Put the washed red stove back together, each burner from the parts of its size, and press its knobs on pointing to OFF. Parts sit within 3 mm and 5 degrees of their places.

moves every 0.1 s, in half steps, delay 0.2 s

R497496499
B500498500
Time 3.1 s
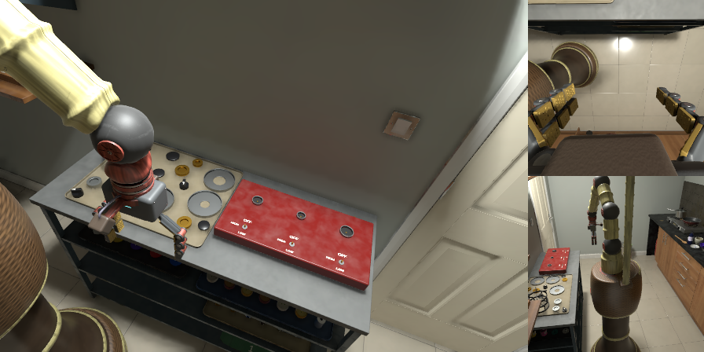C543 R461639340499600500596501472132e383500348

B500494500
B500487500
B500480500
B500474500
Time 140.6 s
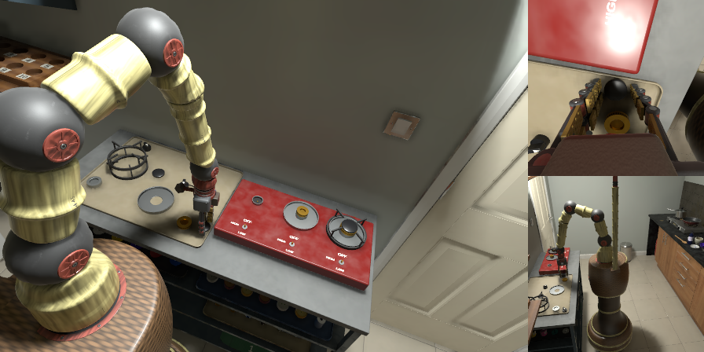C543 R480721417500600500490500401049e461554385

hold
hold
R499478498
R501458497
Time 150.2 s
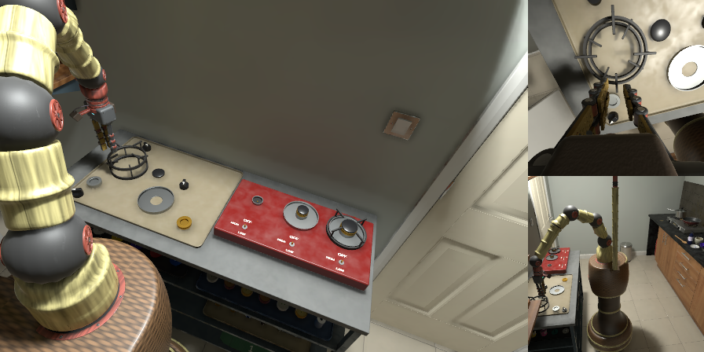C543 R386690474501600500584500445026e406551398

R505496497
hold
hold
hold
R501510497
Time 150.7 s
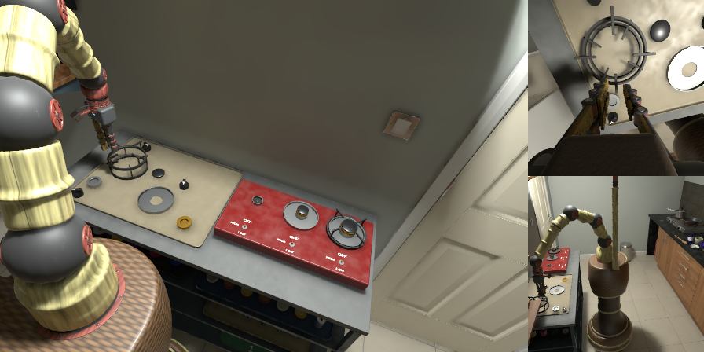C543 R386690474501600500584500445026e406551398

R500526496
R502540495500498500500
R503540496
R504532498
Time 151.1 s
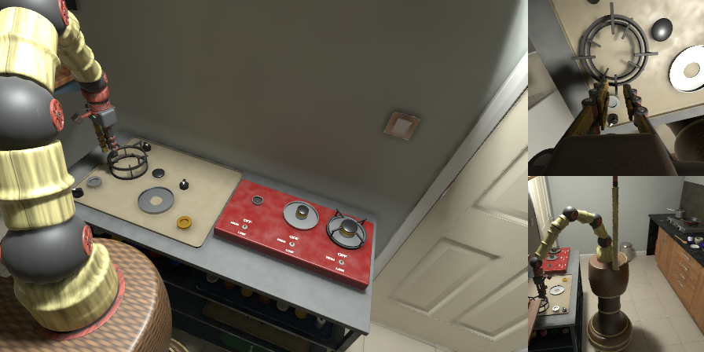C543 R386694474501600500584500445026e406552399

R501520497501500502474
R501510497
hold
hold
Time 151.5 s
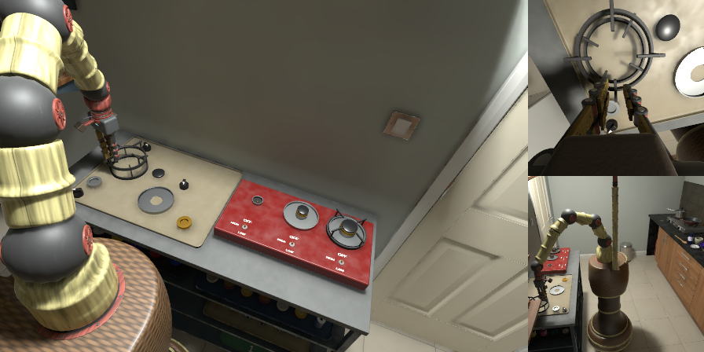C543 R386701474500600500584500446026e405556402

R501496497
hold
hold
hold
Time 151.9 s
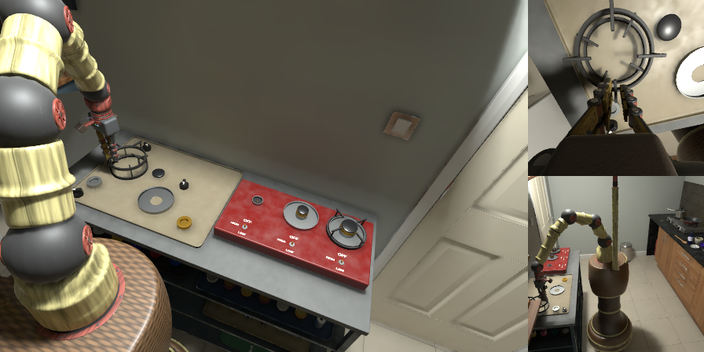C543 R386701474500600500584500446010e405556402

hold
R505478497
R513462494
R543454487
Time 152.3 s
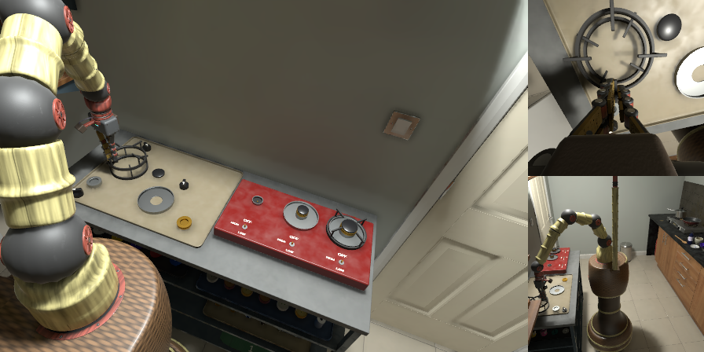C543 R386701474500600500584500446004e405556402

R578460472502502499500
R604468466500504500500
R612476464499506498500
R613484463499508498500
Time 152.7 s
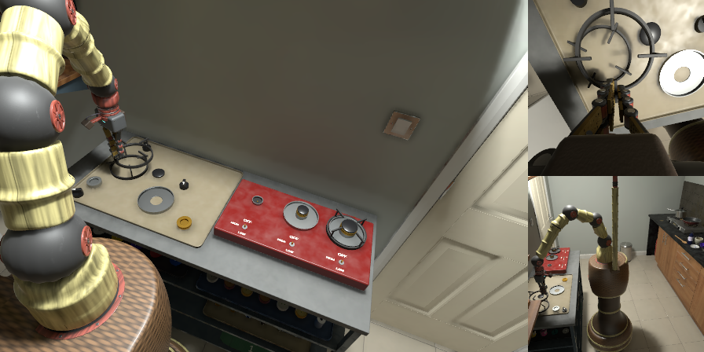C543 R396694471499600500584501445004e410551398

R612484464501508497500
R612484464501510497500
R614484465501512497500
R614486465501514497500
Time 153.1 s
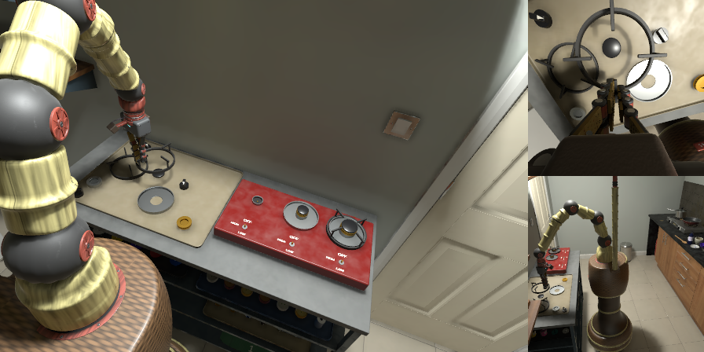C543 R419691464499600500580501441004e422545392

R613486463499514498500
R613486463499512498500
R615486462501512497500
R616484464500512496500
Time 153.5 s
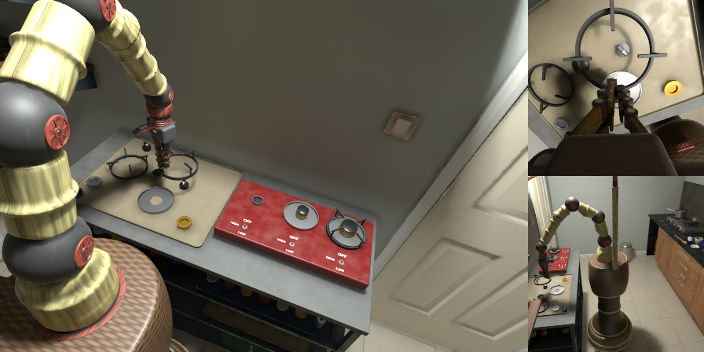C543 R442689457499600500574501433004e433542387

R613484463500514496500
R614484465499514498500
R613486463499512498500
R616486464501512497500
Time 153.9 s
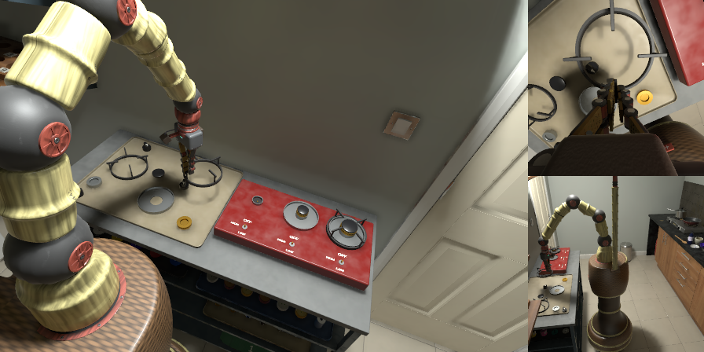C543 R465687450499600500568501427004e443540383

R616486464501514497500
R614484465501514497500
R613486463500512496500
R613486463500512496500
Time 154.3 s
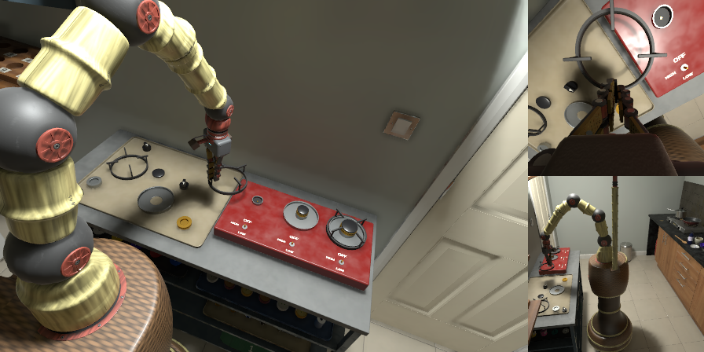C543 R488685443499600500561501421004e453539379

R614486465501512497500
R615484467499514498500
R612486464499514498500
R613488466500512496500
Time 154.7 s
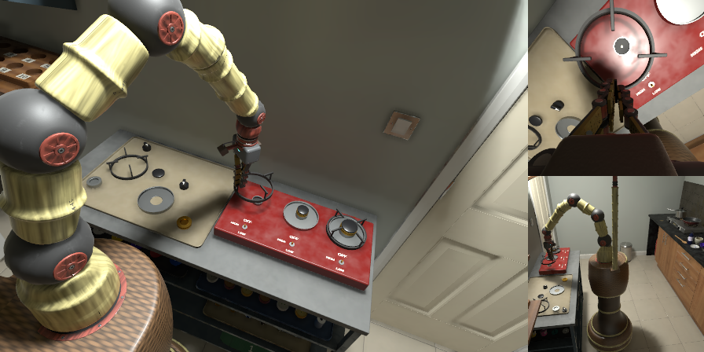C543 R511683436499600500554501416004e463541375

R612490464500510496500
R612498464501508497500
R608506466501506497500
R595522470
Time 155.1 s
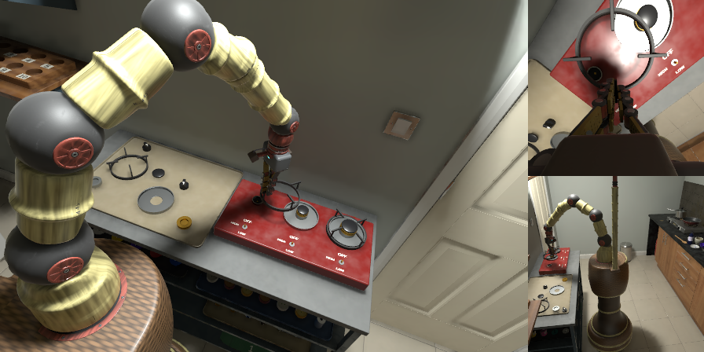C543 R534682429499600500547500412004e475544373

R576536477
R543540487
R515534495
R499516498
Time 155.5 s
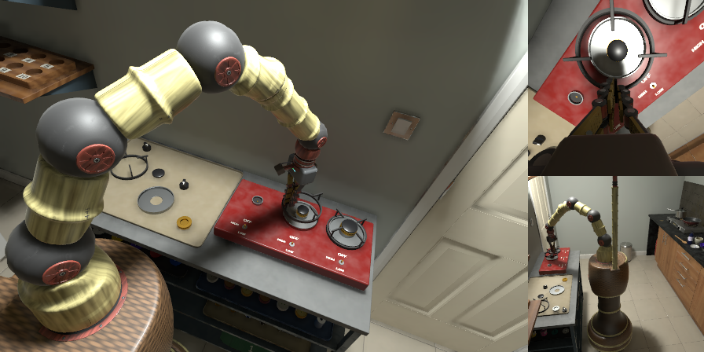C543 R553688423498600500545501411004e487552373

R496502500
hold
hold
hold
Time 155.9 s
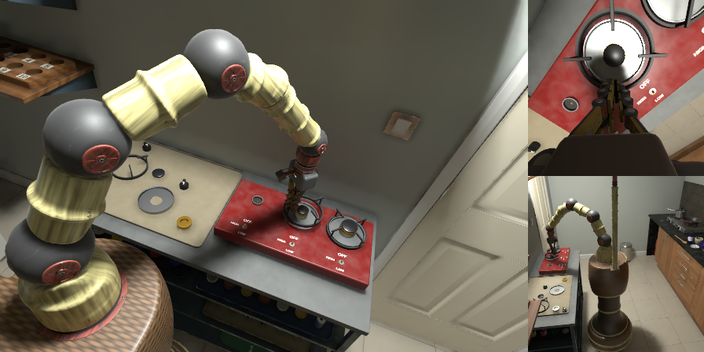C543 R554692423500600500545500411004e489555374

hold
R496494500501502497500
hold
hold
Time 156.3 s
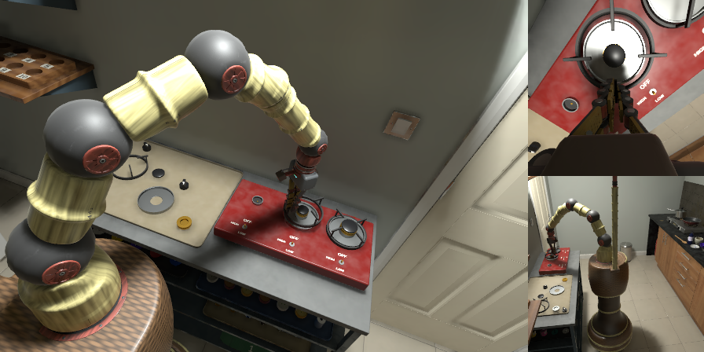C543 R554692423499600500545500411004e489555374

hold
R497494499
hold
R497500499
R496512497
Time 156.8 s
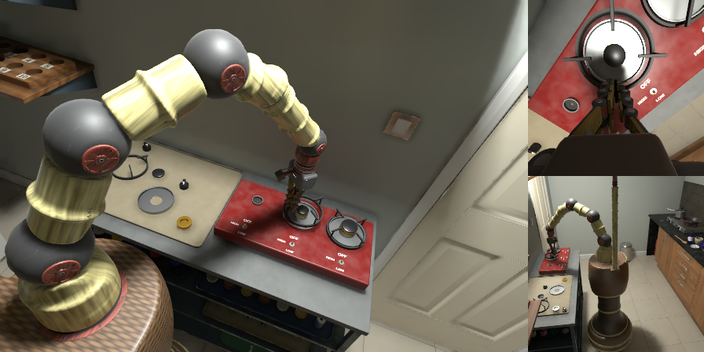C543 R554692423500600500544500410004e489555374

R496520497
R497518499
R499512498
R497508499
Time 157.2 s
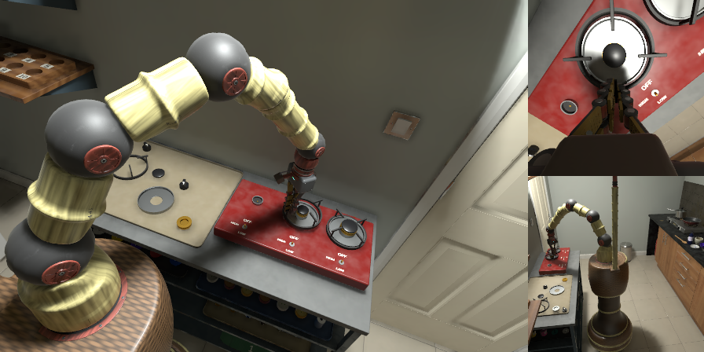C543 R553695423500600500544500410004e490556375

R496508497
R497508499
R499504498
R499500498
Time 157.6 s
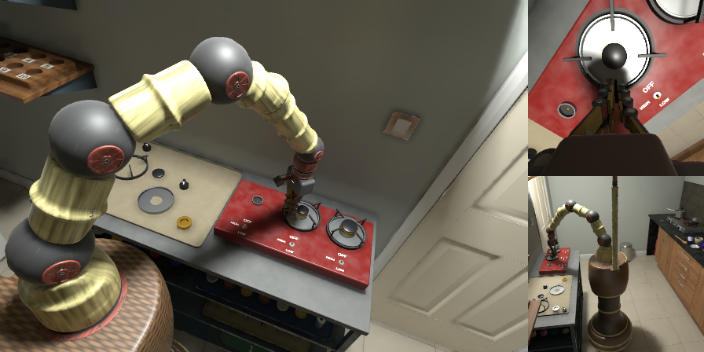C543 R553698423500600500544500410004e491558375

hold
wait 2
R497496499500500500514
hold
hold
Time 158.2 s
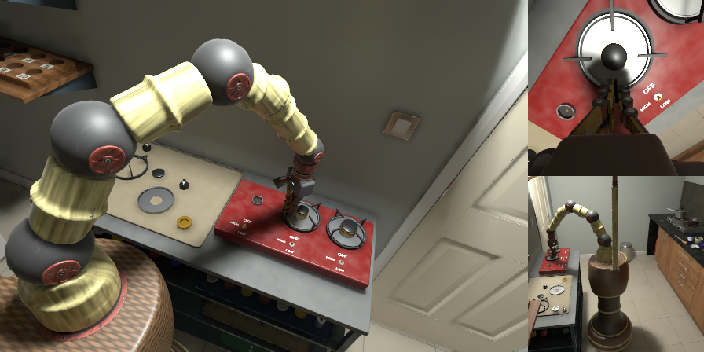C543 R554699423500600500544500410004e491559376

hold
hold
hold
R496494497
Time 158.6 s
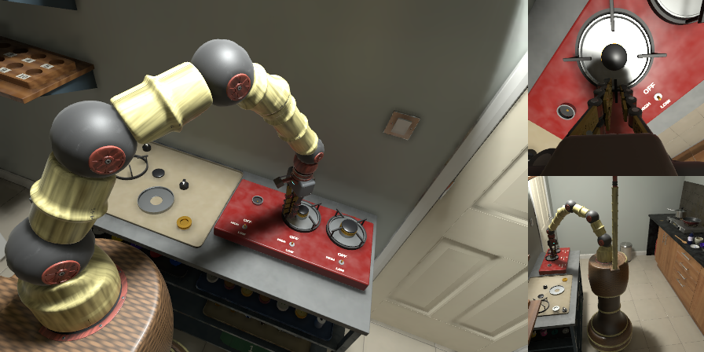C543 R554699423500600500544500410017e492559376

R496478497
R493458499500500500506
R468442503
R437442503
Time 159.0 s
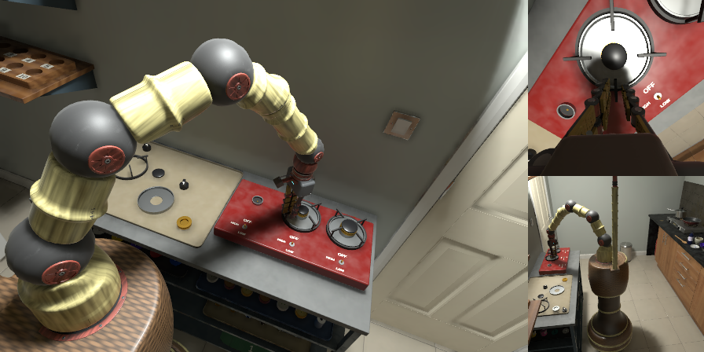C543 R553698423500600500544500410020e491558375

R403460504
R386482506
R380504507
R381514508
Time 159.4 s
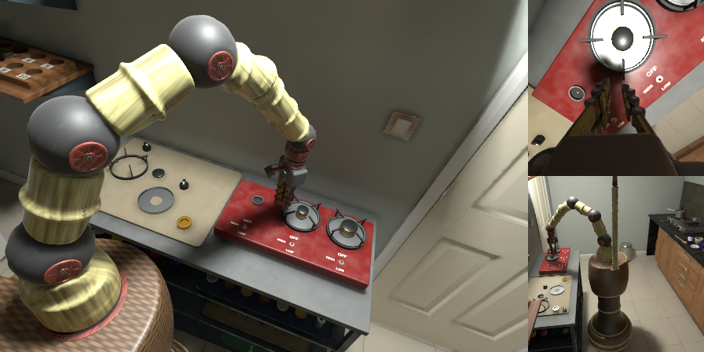C543 R543688424500600501544500410023e482549373

R381518508
R380518507
R379518505
R382520506
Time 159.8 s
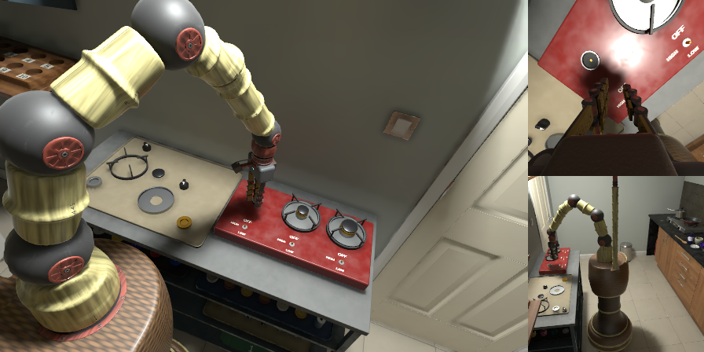C543 R521690425501600500544500410026e470544373

R382520506
R381520508
R380520507
R382520506
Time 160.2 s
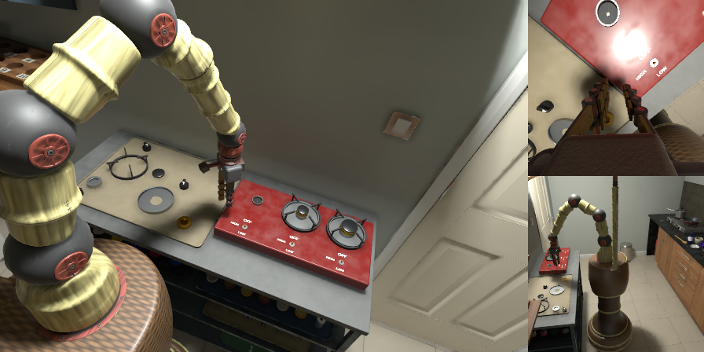C543 R498695427501600500544500410026e459541375

R382520506
R383522508
R383524508
R385526507
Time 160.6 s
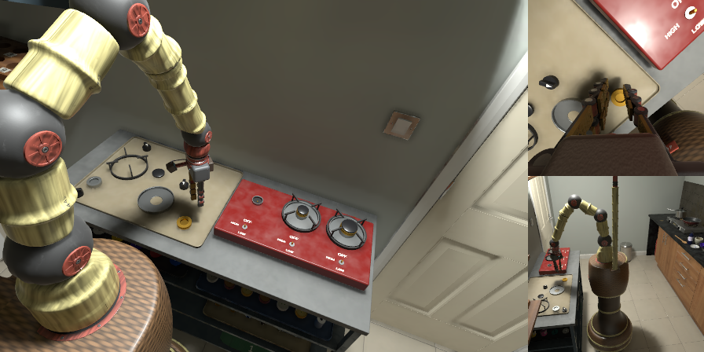C543 R470700428501600500544499410026e448541378

R394526507
R407526507
R437528503
R465526502
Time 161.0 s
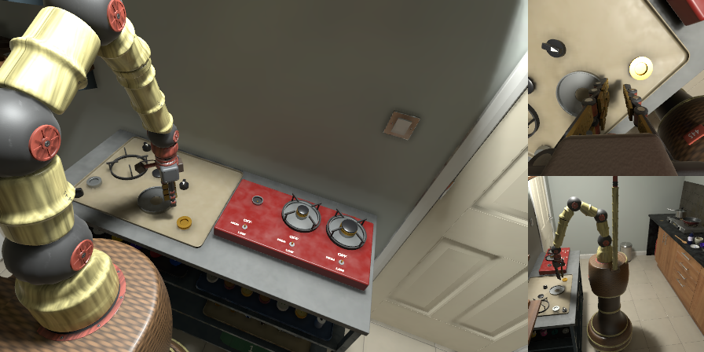C543 R447706430502600500544499410026e437543383

R487514500
hold
R502496499
hold
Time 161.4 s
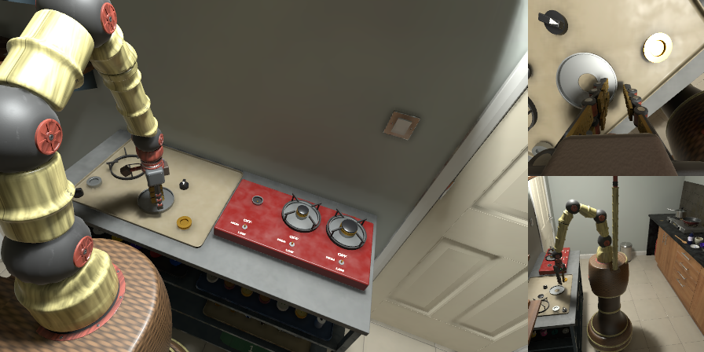C543 R438711431501600500544499410026e433546387

hold
hold
R504498498
hold
hold
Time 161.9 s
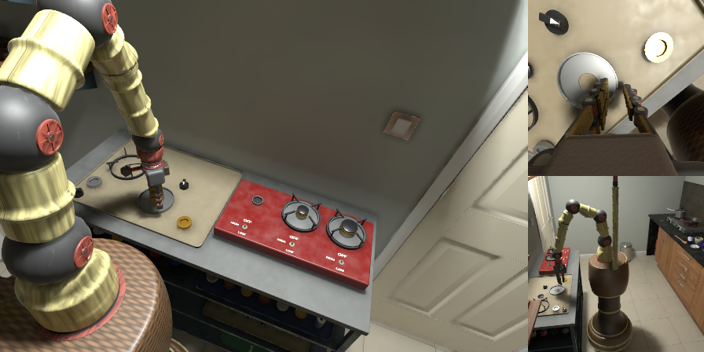C543 R438711431501600500544500410026e433546387

hold
R500512496
R500526496
R500540496
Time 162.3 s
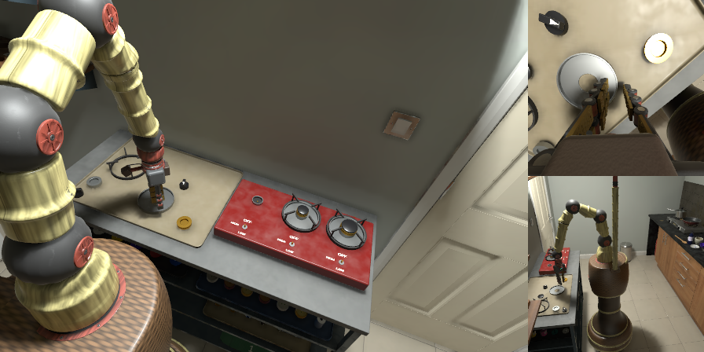C543 R438711431500600500544500410026e433546387

R501542497
R501534497
R501520497501498502474
R501508497
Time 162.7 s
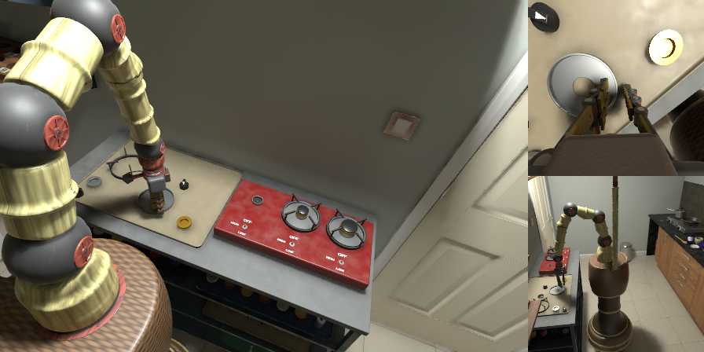C543 R438720430500600500544499410026e433552392

R502502495
hold
R501498497
hold
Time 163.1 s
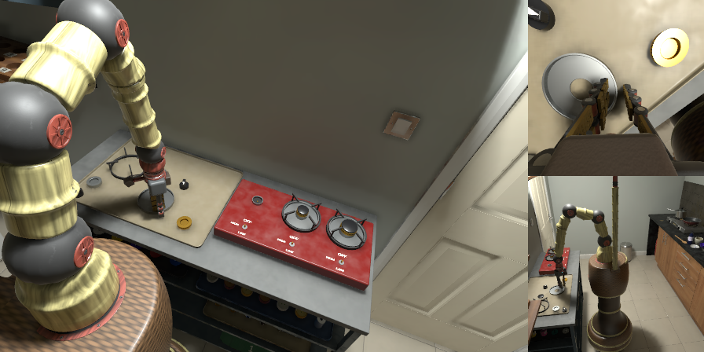C543 R438722430500600500545500411024e434554394

hold
hold
hold
hold
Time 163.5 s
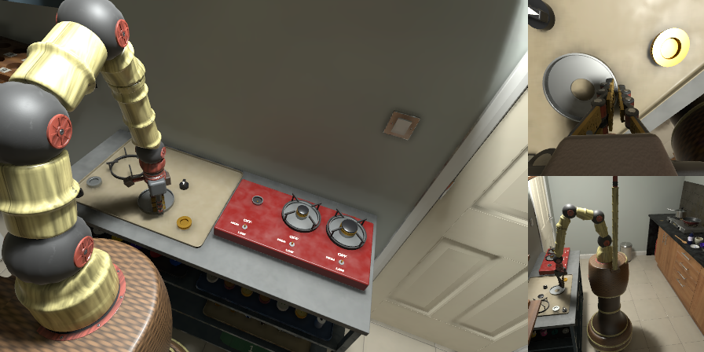C543 R438722430500600500545500411006e434554394

hold
hold
R501496497
hold
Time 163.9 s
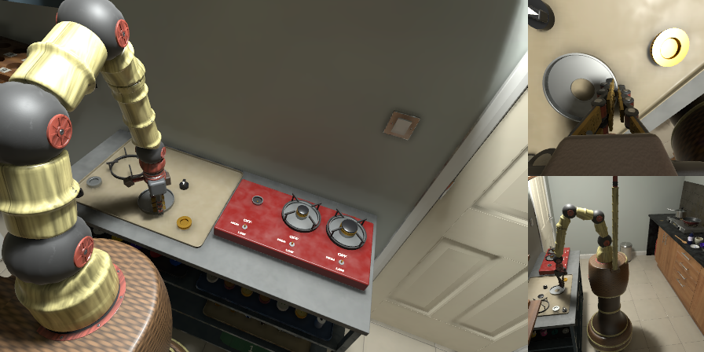C543 R438722430500600500545500411005e434554394

hold
R503478496
R510458497
R536444500
R566444502500496500500
R595450506500488500500
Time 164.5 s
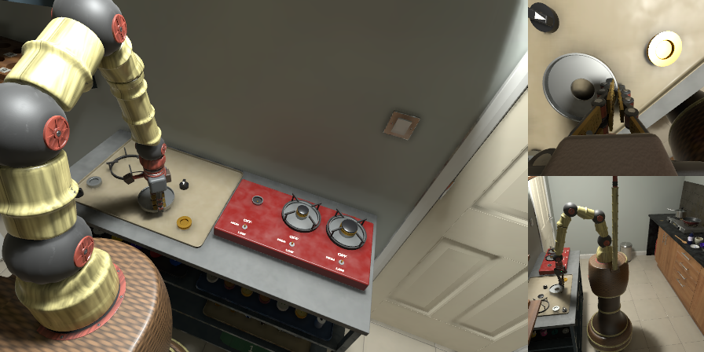C543 R439717430500600500545500411005e434551391

R609460508499480498500
R615468507501474497500
R615472507501470497500
R617476506501468497500
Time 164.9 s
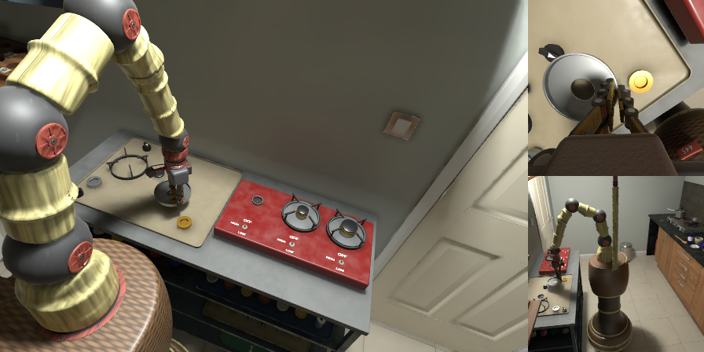C543 R458708432499600500554500416005e443546385

R617476506501468497500
R617478506501468497500
R617478506499468498500
R617480506499468498500
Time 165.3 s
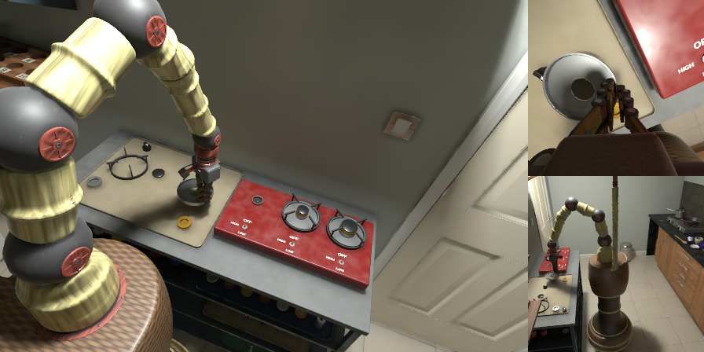C543 R481704433499600500571501429005e454546383

R618480508501468497500
R615478507501468497500
R615478507501468497500
R615480507501470497500
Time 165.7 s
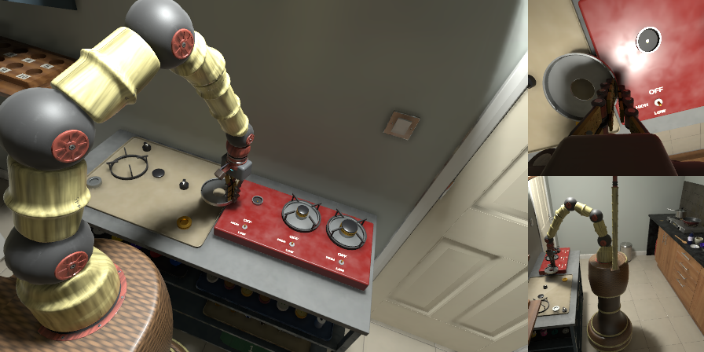C543 R505700435499600500585501447005e466548382

R614484508501474497500
R605488508499482498500
R590496506499490498500
R560506503501496497500
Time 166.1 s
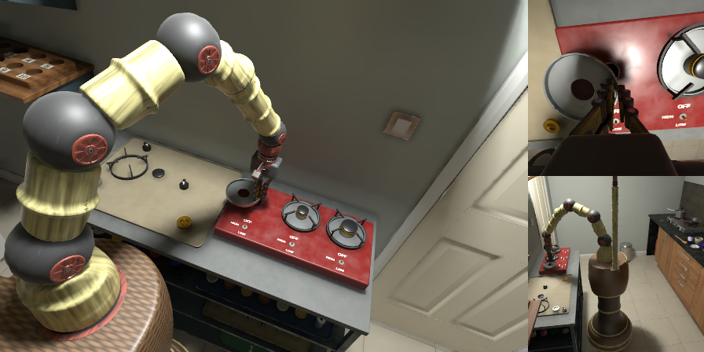C543 R529697437499600500594501465005e477553382

R530514501
R507510501
hold
hold
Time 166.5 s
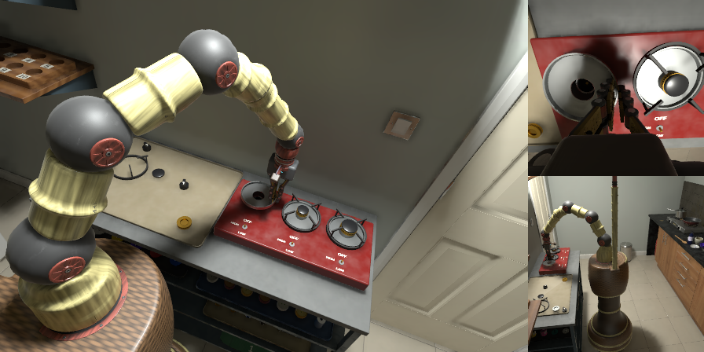C543 R541700438500600500595500468005e484558383

hold
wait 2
R496496500
R494496501501498502500
hold
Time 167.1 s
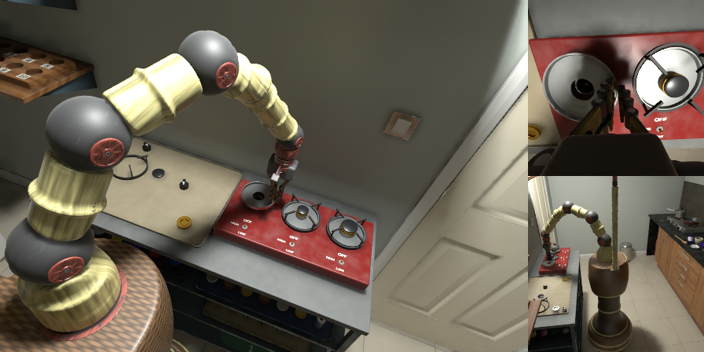C543 R541700438500600500595500468005e485559383

hold
hold
R496508497
R496518497
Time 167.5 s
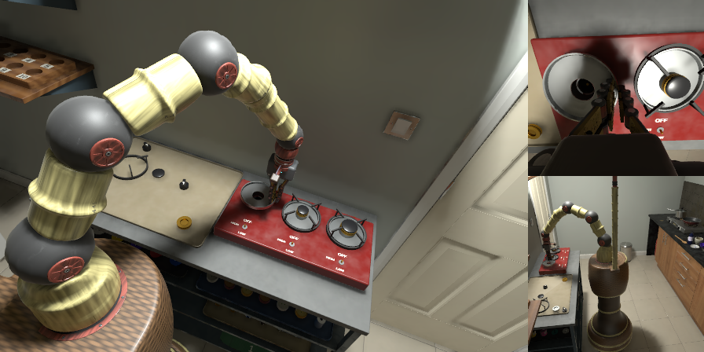C543 R540700438500600500595500469005e485559383

R496524497
R499516498
R497512499
R497508499
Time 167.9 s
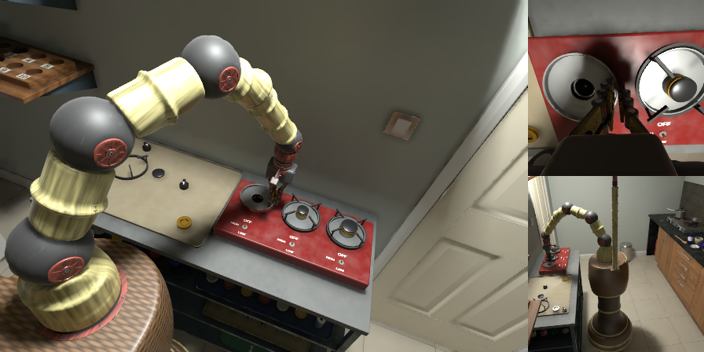C543 R540703438500600500595500469005e486561384

R496508497
R496508497
hold
R497498499
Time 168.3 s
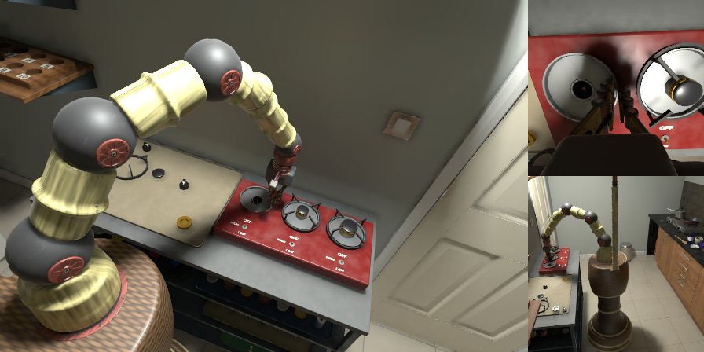C543 R540707438500600500595500469005e487563385

hold
hold
R497498499499500498515
hold
hold
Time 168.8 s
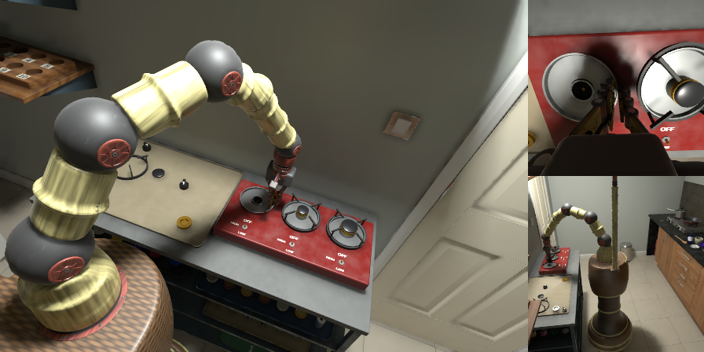C543 R540707438500600500595500468005e487563385

hold
hold
hold
hold
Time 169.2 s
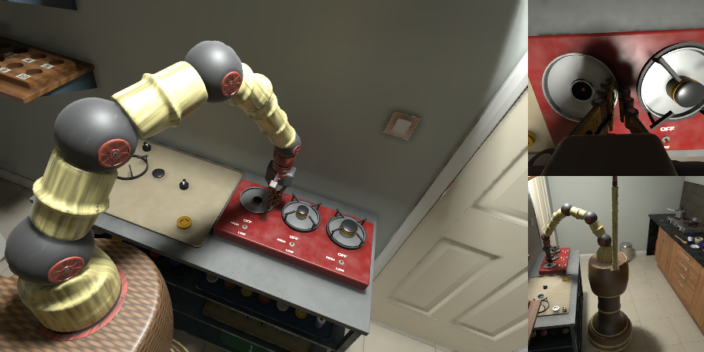C543 R540708438500600500595500468007e487564386

hold
R496486497
R495470498
R476456501500502500540
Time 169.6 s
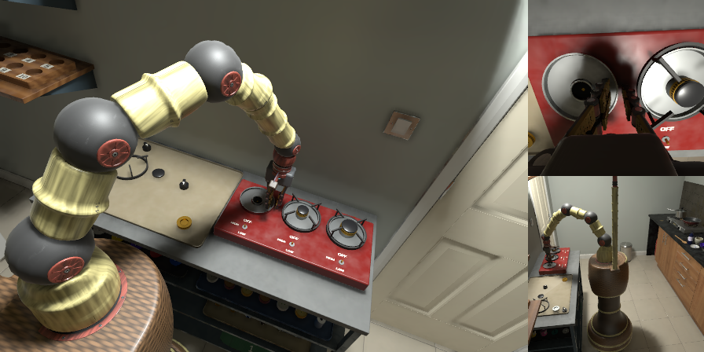C543 R540708438500600500595500468021e487563386

R444454504500502500540
R412462508500504500540
R394474511500508500540
R386486513501514502540
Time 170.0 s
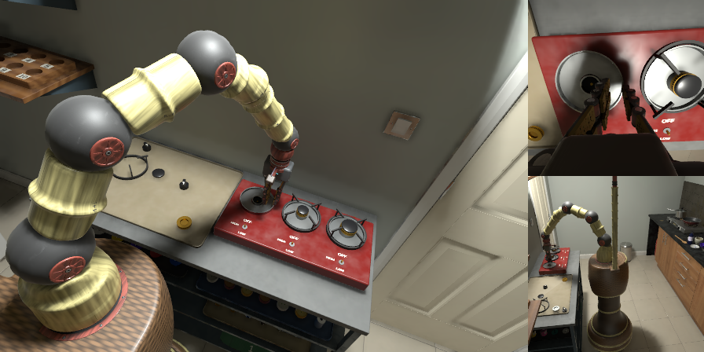C543 R535701439500600500595500468021e482558384

R384494514501518502540
R384498514501522502534
R383500512501524502500
R383502512499528503500
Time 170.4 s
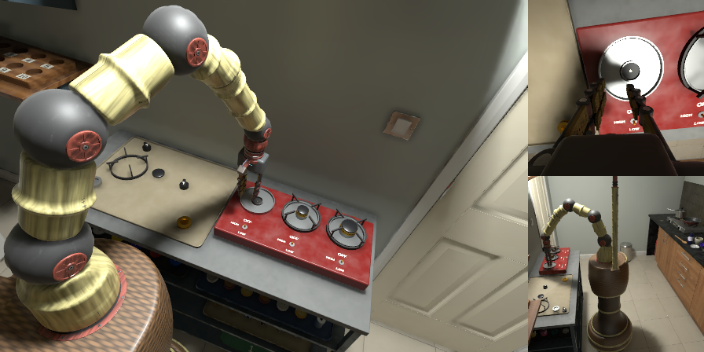C543 R513698441501600500591500460042e470551384

R383500512499528503500
R384500514501528502500
R385502511501528502500
R386502513501528502500
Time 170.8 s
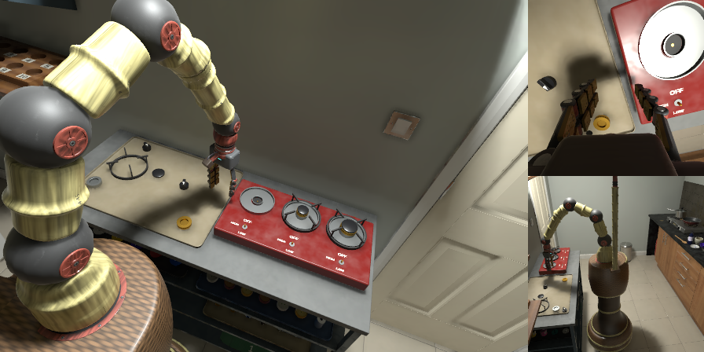C543 R490698444501600500582499443067e458547386

R386500513501528502500
R386500513501528502500
R385502511502528504500
R386502513502530504500
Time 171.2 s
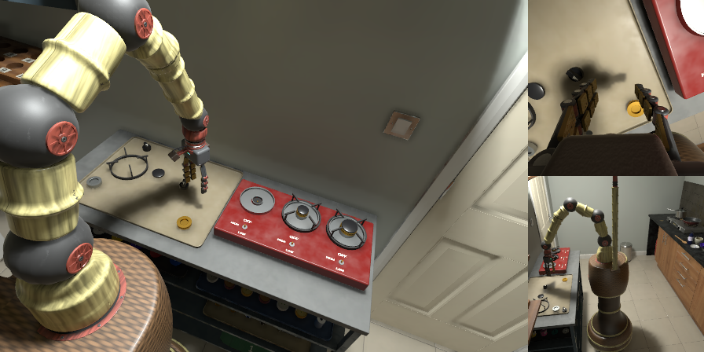C543 R466699447501600500570499428067e446545387

R386500513502530504500
R386500513499528503500
R386500513499528503500
R386500515502528504500
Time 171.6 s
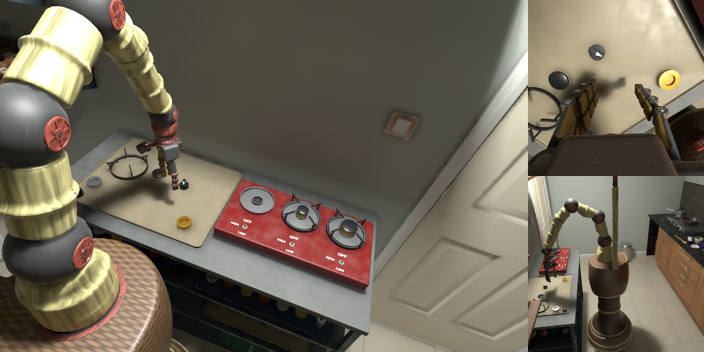C543 R443700449501600500553500415067e434545389

R386500513502528504500
R386500513502528504500
R386502513499528503500
R386502513499528503500
